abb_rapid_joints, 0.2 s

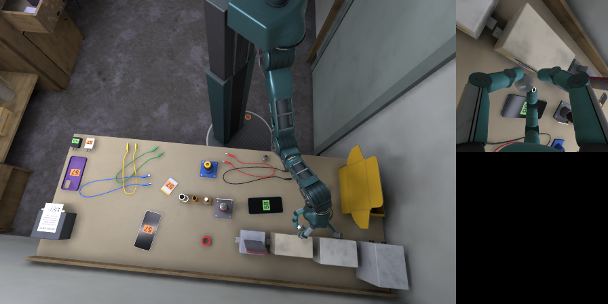R joints 35 44 86 18 -100 100, 554 -362 141, 11 -53 -84, -75 -60 28, 27, tips 0 -23 152, 16 9 151, -21 12 152. Torso joints 619. Base. Camera 310 -538 1072, -19 23 -95, 76 65 1
MoveAbsJ [35.4,44.1,86.3,18.3,-99.7,100.1], vmax, fine, tool0;
g_MoveTo 27.5;
Set_thumb [0.0,-23.3,152.1];
Set_index [16.0,9.3,151.4];
Set_middle [-21.0,12.1,152.3];
Set_torso [618.5];
Set_base [0.0,0.0,0.0];

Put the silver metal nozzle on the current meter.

MoveAbsJ [38.5,51.9,75.6,19.8,-97.6,96.8], vmax, fine, tool0;
g_MoveTo 12.5;
Set_thumb [0.0,-20.3,151.1];
Set_index [15.0,9.3,150.4];
Set_middle [-16.0,9.1,150.3];
Set_base [-0.2,0.0,0.0];
